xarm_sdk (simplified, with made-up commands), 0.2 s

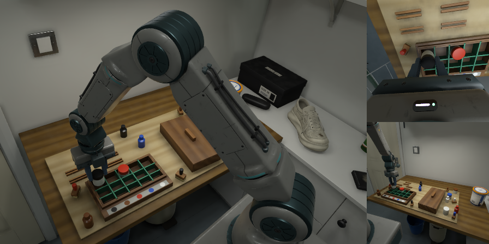R 530 177 90, 0 0 -100, -14 -99 0, 35. Base. Camera -8 389 787, 52 -55 -65, -67 -74 9
arm.set_servo_cartesian([530.4, 176.8, 90.0, -179.9, -0.1, -8.2])
arm.set_gripper_position(270)
base.move(0.0, 0.0, 0.0)

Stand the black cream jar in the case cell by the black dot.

arm.set_servo_cartesian([530.5, 176.9, 76.8, -179.9, -0.1, -8.1])
arm.set_gripper_position(240)
